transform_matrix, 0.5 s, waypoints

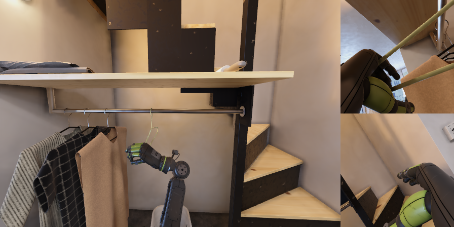R 416 -214 1394, 50 86 -8, 80 -43 42, 96, tips 15 -12 123, 21 106 124, 4 106 125, -13 107 122, -28 104 102. L 285 544 1224, -57 77 -29, 32 -12 -94, 35, tips 18 -9 126, 15 -71 125, 6 -47 97, -11 -43 102, -22 -46 95. Camera 84 68 1467, 67 73 -12, 74 -67 0
right matrix: -0.330 0.801 0.500 0.416 0.273 -0.426 0.863 -0.214 0.904 0.421 -0.079 1.394; gripper: 0.096; thumb: 0.015 -0.012 0.123; index: 0.021 0.106 0.124; middle: 0.004 0.106 0.125; ring: -0.013 0.107 0.122; little: -0.028 0.104 0.102
left matrix: 0.755 0.321 -0.571 0.285 0.630 -0.118 0.767 0.544 0.179 -0.940 -0.291 1.224; gripper: 0.035; thumb: 0.018 -0.009 0.126; index: 0.015 -0.071 0.125; middle: 0.006 -0.047 0.097; ring: -0.011 -0.043 0.102; little: -0.022 -0.046 0.095

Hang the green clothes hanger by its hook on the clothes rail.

right matrix: -0.331 0.800 0.500 0.416 0.274 -0.426 0.862 -0.214 0.903 0.422 -0.079 1.394
left matrix: 0.755 0.321 -0.571 0.279 0.630 -0.118 0.767 0.539 0.179 -0.940 -0.291 1.225; gripper: 0.068; thumb: 0.003 0.004 0.124; index: 0.020 -0.094 0.126; middle: 0.005 -0.067 0.113; ring: -0.011 -0.066 0.116; little: -0.023 -0.068 0.103
